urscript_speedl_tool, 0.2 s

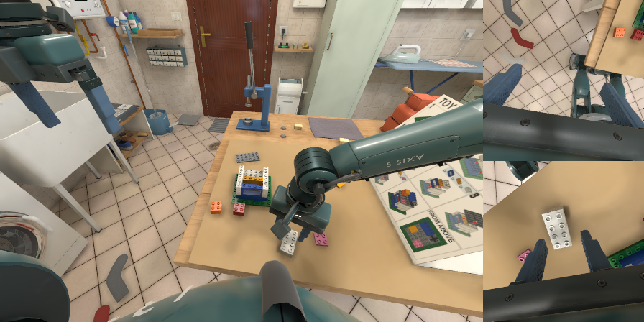R 118 414 212, -1 100 1, -89 -2 46, 48. L -275 150 269, 0 100 0, 99 0 -16, 110. Base. Camera 486, 0 66 75, 100 0 0

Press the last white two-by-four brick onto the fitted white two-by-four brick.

speedl(in_tool([0.005, -0.009, 0.007, 0.02, 0.03, -0.06]), a=5) # right
rq_move(145) # right
speedl(in_tool([0.000, 0.000, 0.000, 0.00, 0.00, 0.00]), a=5) # left
rq_move(0) # left
set_base([0.000, 0.000, 0.00])
